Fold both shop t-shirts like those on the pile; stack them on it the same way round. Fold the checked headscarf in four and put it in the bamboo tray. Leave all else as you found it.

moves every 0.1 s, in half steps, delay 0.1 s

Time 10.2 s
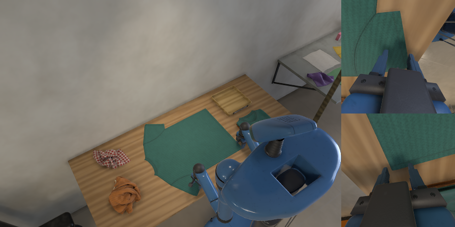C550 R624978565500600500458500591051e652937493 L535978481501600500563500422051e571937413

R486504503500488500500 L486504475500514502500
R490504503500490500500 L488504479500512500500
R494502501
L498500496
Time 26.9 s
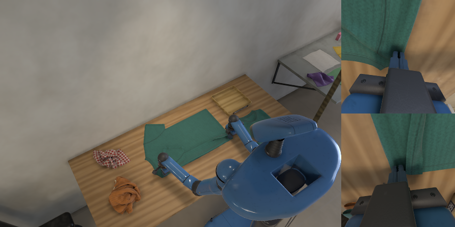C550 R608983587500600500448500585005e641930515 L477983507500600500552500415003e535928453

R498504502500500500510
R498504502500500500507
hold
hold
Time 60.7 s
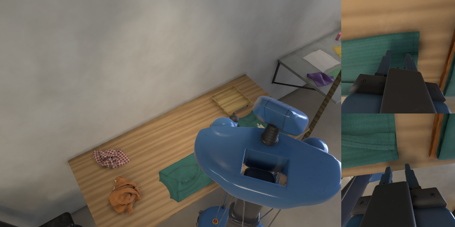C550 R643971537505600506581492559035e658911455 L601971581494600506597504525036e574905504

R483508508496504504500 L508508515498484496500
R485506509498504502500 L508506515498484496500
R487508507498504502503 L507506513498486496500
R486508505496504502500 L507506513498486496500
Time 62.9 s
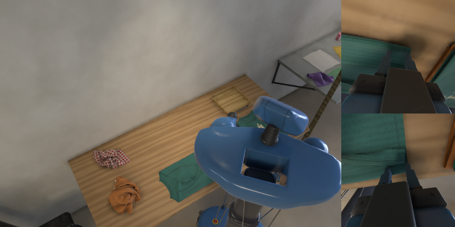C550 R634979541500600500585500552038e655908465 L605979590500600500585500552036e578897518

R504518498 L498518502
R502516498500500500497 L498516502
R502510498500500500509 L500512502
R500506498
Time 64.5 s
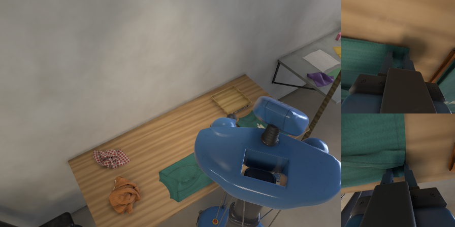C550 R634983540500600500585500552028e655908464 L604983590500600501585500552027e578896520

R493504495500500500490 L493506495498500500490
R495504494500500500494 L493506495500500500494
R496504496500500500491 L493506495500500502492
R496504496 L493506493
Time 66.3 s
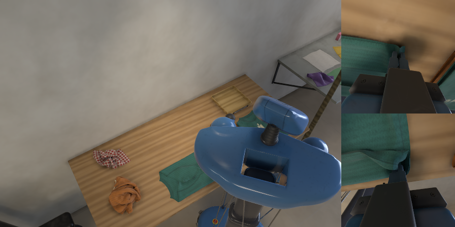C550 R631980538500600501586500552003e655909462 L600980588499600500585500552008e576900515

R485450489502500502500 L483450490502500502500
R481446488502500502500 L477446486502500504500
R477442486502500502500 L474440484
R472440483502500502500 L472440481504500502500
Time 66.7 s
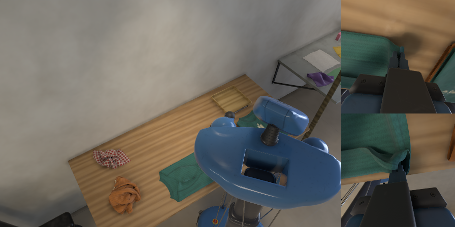C550 R627969536498600503586500552003e655910458 L597969586498600503585500552007e573903509

R468440479502500502500 L466440477502500504500
R464440477504500502500 L464440477502500504500
R464444479504500502500 L464444477502500504500
R466452479502500504500 L466452479502500504500
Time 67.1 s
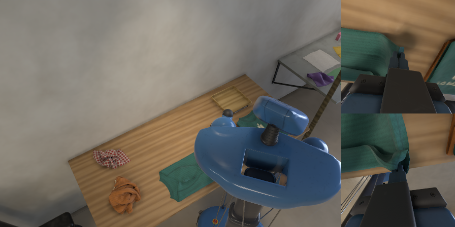C550 R619954531497600507586499552003e654910455 L589954581497600506585499552006e569907500

R468458481 L468458481502500504500
R472466483502500502500 L470464483
R474472484 L474472484
R477478486 L479478486500500502500
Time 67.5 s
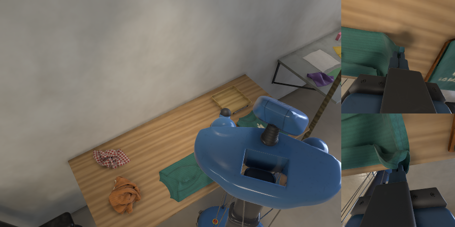C550 R614946527495600508586500552003e652910455 L583946577495600508585500552006e567908498

R481480490502500502500 L481480490502500502500
R489488495 L489490495
hold
R500500500 L500500500
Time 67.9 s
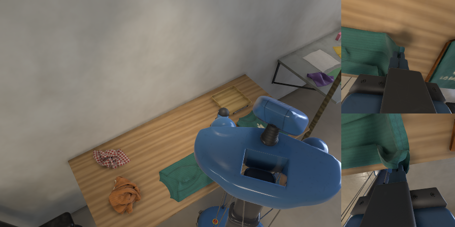C550 R609942525495599509585500552003e651910455 L579942575495599509585500552006e566909496

hold
hold
hold
hold
hold
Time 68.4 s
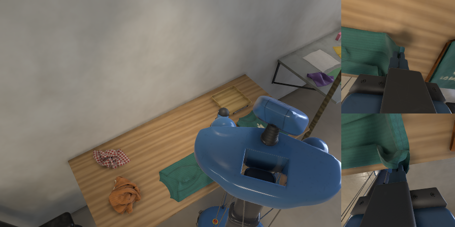C550 R610942525494599509585500552003e651910455 L579942575495599509585500552006e566909496

hold
B498501500
B495505500
B490509500
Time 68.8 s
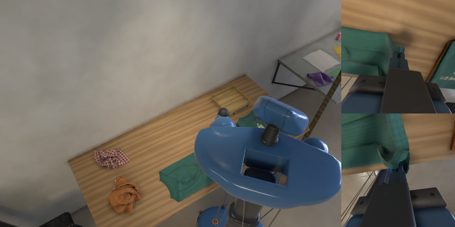C550 R609942524494599509585500552003e650910454 L578942575494599509585500552006e565909495

B484513499
B479517499
B475521500
B472524500
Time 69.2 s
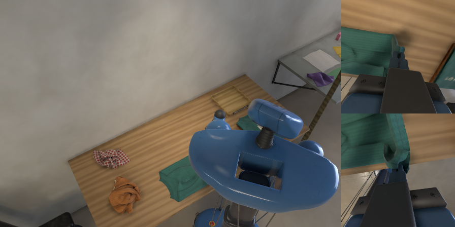C550 R601942519494599509586500552003e644910450 L570942570494599509585500552006e559909491

B468527499
B466529499
B463531500
B462532500
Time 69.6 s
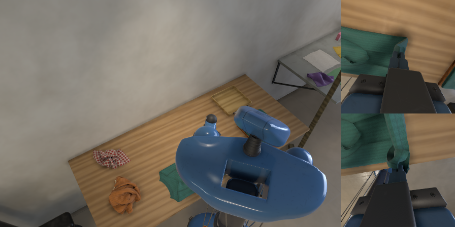C550 R585942510494599509586500552003e629910441 L555942560494599509586500552006e543909482

B460533499
B460533499
B461533500
B462532500
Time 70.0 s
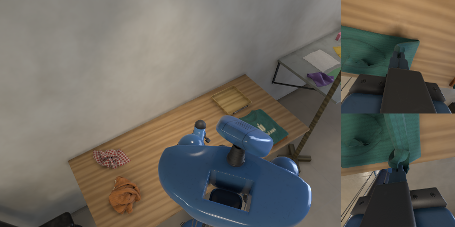C550 R565942497495599509586500552003e609910429 L535942548495599509586500552006e524909470

B463531499
B466529499
B469527500
B472523500
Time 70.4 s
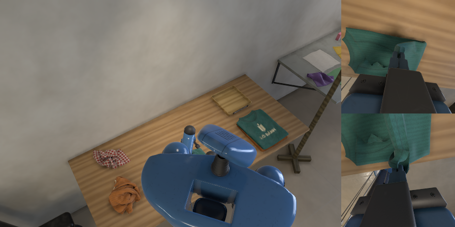C550 R548942487495599510586500551003e591910418 L517942537495599509586500551006e506909459

B475520499
B480517499
B485513500
B490509500
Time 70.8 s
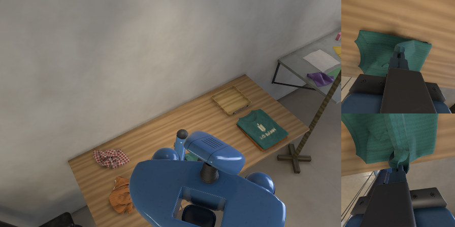C550 R535942479495599510586500551003e577910409 L505942530495599509586500551006e492909451

B494505500
hold
hold
hold
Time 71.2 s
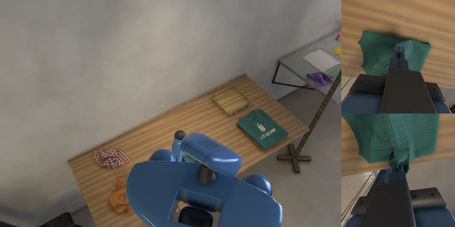C550 R534942479495599509586500551003e576910408 L504942529495599509586500551006e490909450

hold
hold
hold
hold
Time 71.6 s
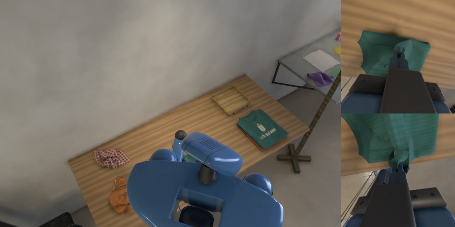C550 R534942479495599509586500551003e576910408 L504942529495599509586500551006e491909450

hold
hold
R502500500 L502500500
R504500500 L504500500 B500500502
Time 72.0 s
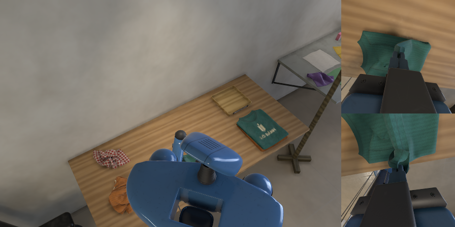C550 R534942479495599509586500551003e576910408 L504942529495599509586500551006e490909450

R506498499500502500500 L508498501500502500500 B500500505
R508498499500504500500 L514498503500504500500 B500500507
R510500499500504500500 L518500504500504500500 B500500509
R514500499500504500500 L522500504500504500500 B500500511
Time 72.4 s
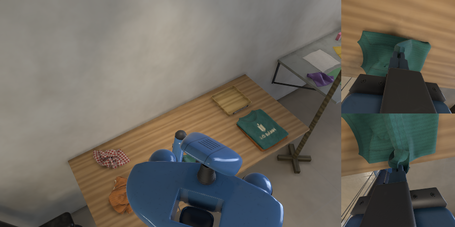C550 R534942479494599509586500551003e576910408 L504942529494599509586500551006e490909450

R518500498500506500500 L527498505500506500500 B500499513
R520500498500506500500 L531498505500506500500 B500499515
R522500498500506500500 L533498505500506500500 B499500517
R522500498500508500500 L537500505500508498500 B499500519
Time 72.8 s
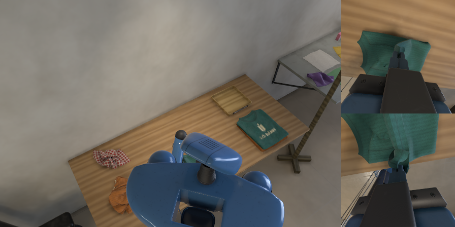C550 R535942479494599509586500551003e577911409 L505942529494599509586501551006e490908450

R522500498500508498500 L537500507500508498500 B500500520
R526498499500508498500 L539498508500508500500 B500500521
R528500499500510500500 L543498510500508500500 B499500522
R528500499500510500500 L545500508502510500500 B499499522
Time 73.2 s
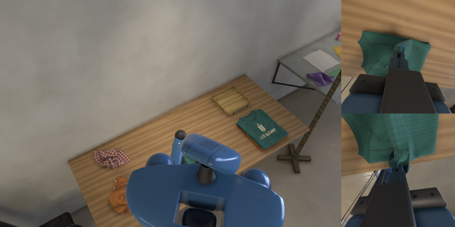C550 R534942479495599509586500551003e577911410 L504942529494599508586500551006e489907450

R530498497500508500500 L545500506502510500500 B500499523
R530498497500508500500 L545498506500508500500 B500500523
R528500497500510500500 L545498508500508500500 B500500523
R526500499500510500500 L543500510500510498500 B499499523
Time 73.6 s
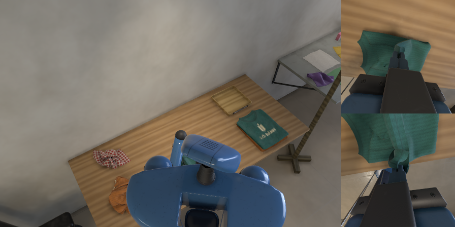C550 R535942479494599509586500551003e578912411 L504942529494599509586500551006e488906449

R526500499500508498500 L543500508500510498500 B499499523
R528500497500508498500 L543498506500508500500 B500500522
R526500498500508500500 L541498506500508500500 B500500521
R524500500500508500500 L537500507500508500500 B500500519
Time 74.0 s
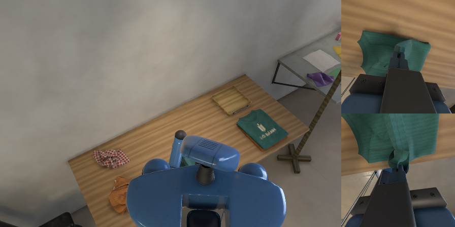C550 R534942478495599509586500552003e579912412 L504942529495599509586500551006e487904449

R522500500500508500500 L535500505500506500500 B500500518
R520498498500508500500 L533498507500506500500 B500500516
R518498500500506500500 L529500505500506500500 B499499515
R516500498502504500500 L524498504500506500500 B499500513
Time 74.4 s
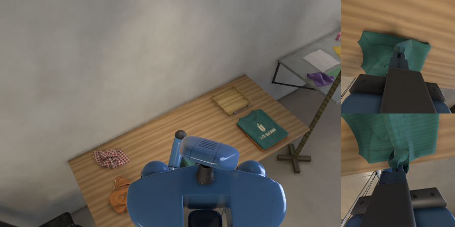C550 R534942479495599509586500551003e580913412 L504942529494599509586500552006e487902449

R514500499502504500500 L520498502 B500500511
R510500499500504500500 L516498502500502500500 B500500508
R506500499 L510500503500502500500 B500500506
R504500500 L506500501500502500500 B500500504
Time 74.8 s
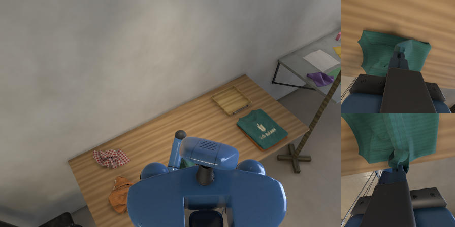C550 R534942479494599509586500551003e580913412 L504942529494599509586500552006e487901449

R502498500 L504500500
hold
hold
hold
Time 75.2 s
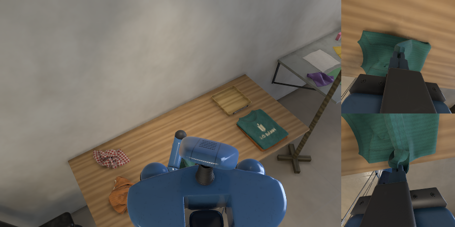C550 R534942479494599509586500552003e580913412 L504942529494599509586500552006e487901449

hold
R494508497 L494506497
R489516493498500498500 L487514493
R485520491 L485520489498500498500
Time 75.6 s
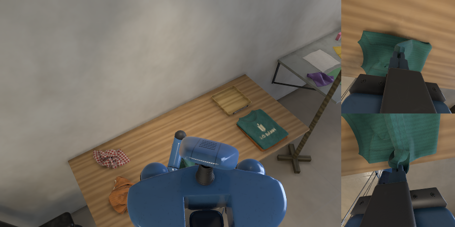C550 R533943478495599509585500552003e580913412 L503943529494599509586500552006e487902448

R481524490498500500500 L483524488
R479530488498500500500 L479530486498500498500
R477534488496500498500 L474534484498500498500
R475540486 L474540484496500498500
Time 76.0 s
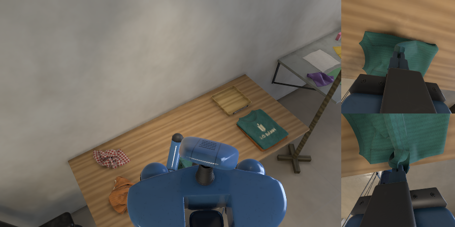C550 R529949476496600507586500552003e580913412 L499949526496600507586500552006e485903445

R470546485496500498500 L472546483496498498500
R470550483496500498500 L470550481498498498500
R470550485496500498500 L472552481498500498500
R472550485496498498500 L474550482496500496500
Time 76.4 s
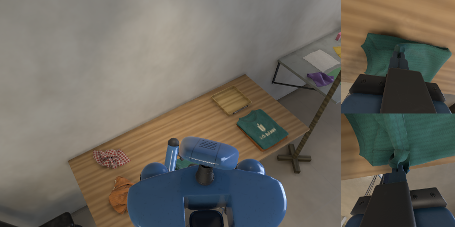C550 R523960473498600504585500552003e579913413 L493960522497600504585500552006e482905441

R475550486496498498500 L476548482
R479546490498500498500 L478546484498500498500
R481540490 L483542488
R485534491498500500500 L485536491498500500500
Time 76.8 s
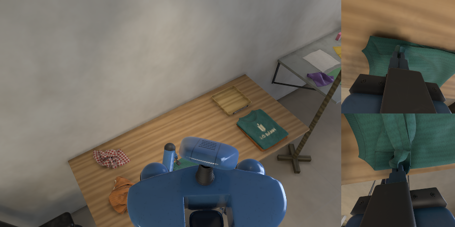C550 R517970470500600502585500552003e576912414 L488970519499600502585500552006e479907438

R487530493 L487530491498500500500
R489526495498500500500 L491524493498500498500
R491520495 L493522493
R496510496
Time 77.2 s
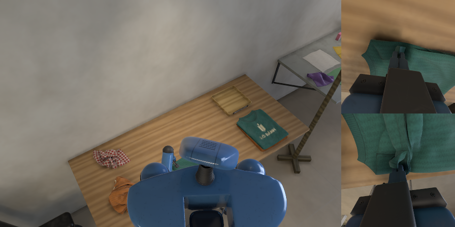C550 R515977468500600500585500552003e575912416 L485977517500600500585500552006e478907438

L498504498
hold
hold
R500502500500500498510 L500500500500500500510
R498502500 L498502498500500500507
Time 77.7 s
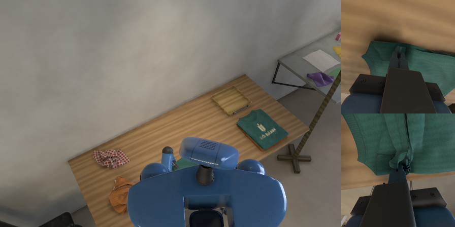C550 R515978468500600500585500552003e575912416 L485978516500600500585500552006e478907437

R496502498
R496502496500500500517 L496502496500500500514
R494500497 L494502497
R494500497500500500506 L494500497500500500513
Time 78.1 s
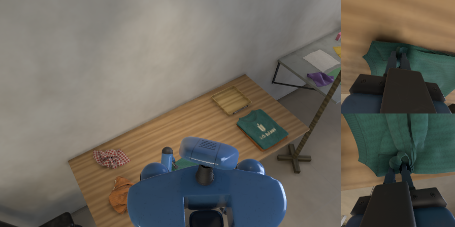C550 R514978468500600500585500552020e574912416 L484978516500600500585500552013e478907437

R493500495 L494500497
R491500495 L491500495
R487500493 L487498493
R483500490500500502503 L483498490500500500503
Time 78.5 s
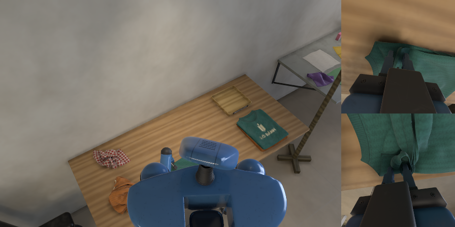C550 R511978466500600500585500552026e573912416 L482978515500600501585500552026e477908435

R479498486 L479500486
R476498484 L476498484
R479496488 L479498488
R485496491498500500503 L485496491500500500503
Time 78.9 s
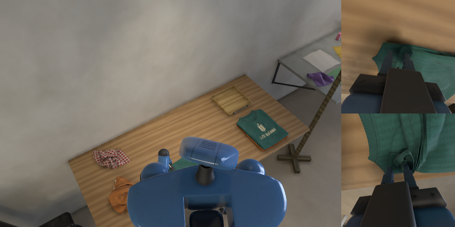C550 R507978464500600500585500552029e572912417 L478978512500600501585499552029e476909433

R493492495 L493492495
R498486498500500500500 L500486498
R502474500 L502474500
R504466502500500500503 L502466502500500502503
